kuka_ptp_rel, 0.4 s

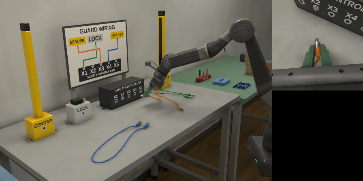R joints 8 36 72 5 37 -8, 710 -152 74, 57 -4 -82, -6 -100 0, 13. Torso joints 311. Base. Camera 571 1284 569, 13 -94 -31, -99 -12 -3

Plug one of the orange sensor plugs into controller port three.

PTP_REL {A1 -3.37, A2 4.32, A3 -2.30, A4 -18.46, A5 0.08, A6 30.87}
GRIP(0.4)
